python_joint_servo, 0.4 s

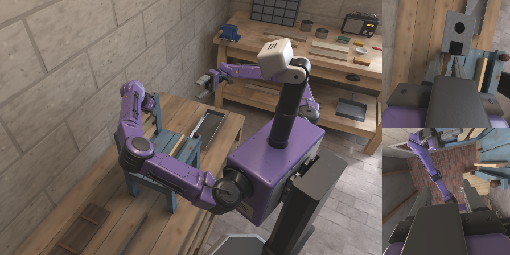R joints 94 58 80 90 27 -76 15, 528 -124 410, -9 100 0, 0 0 -100, 66. L joints 117 32 65 76 -29 -73 -15, 620 94 350, 17 -45 -88, -94 -35 1, 28. Torso joints 781. Base. Camera -212 657 1196, 51 -51 -69, -70 -71 0
right.servo_j([1.646, 1.020, 1.401, 1.569, 0.463, -1.324, 0.253])
right.gripper.move(0.066)
left.servo_j([2.042, 0.555, 1.130, 1.333, -0.501, -1.271, -0.264])
left.gripper.move(0.028)
torso.move(0.781)
base.move(0.000, 0.000, 0.000)

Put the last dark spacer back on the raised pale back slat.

right.servo_j([1.646, 1.021, 1.401, 1.570, 0.462, -1.323, 0.253])
left.servo_j([2.096, 0.579, 1.118, 1.351, -0.469, -1.341, -0.233])
